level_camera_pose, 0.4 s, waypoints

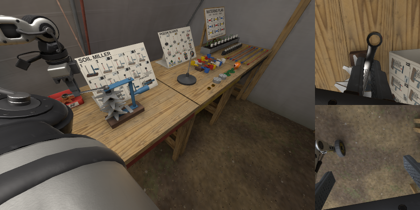R 489 209 -368, 0 100 0, 74 0 -68, 110. L -314 278 375, 0 100 0, -39 1 92, 12. Base. Head 42 43. Camera 1299, 0 68 73, 100 0 0
R622552158500600500574500432110 L421570344500600500461501592012 B500500500 E500500

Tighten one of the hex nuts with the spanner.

L419569356500600500503500600000
